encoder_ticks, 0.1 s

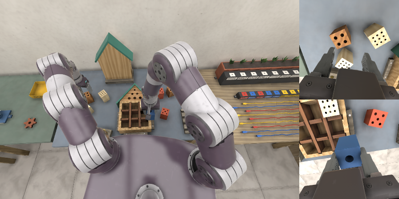R joints -40 39 17 109 -1 15 31, 334 40 1022, 0 0 -100, 18 -98 0, 49. L joints 37 60 20 59 0 40 -37, 462 492 977, 0 0 -100, -1 -100 0, 65. Torso joints 892. Base. Camera 9 9 1751, 49 5 -87, 11 -99 0
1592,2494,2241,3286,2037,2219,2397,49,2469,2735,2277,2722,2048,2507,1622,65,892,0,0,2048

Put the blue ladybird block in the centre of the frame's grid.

1548,2554,2205,3186,2060,2292,2424,37,2469,2735,2277,2722,2048,2507,1622,65,892,0,0,2048
